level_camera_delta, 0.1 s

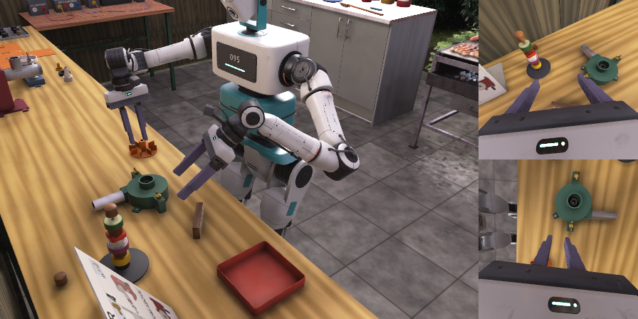R -327 649 1165, 16 97 -16, -84 5 -54, 32. L -152 623 882, -70 69 -16, -22 0 97, 100. Base. Camera 792, 0 53 85, 100 0 0

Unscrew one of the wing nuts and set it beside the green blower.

R495524462511496512500 L484510479500486503500
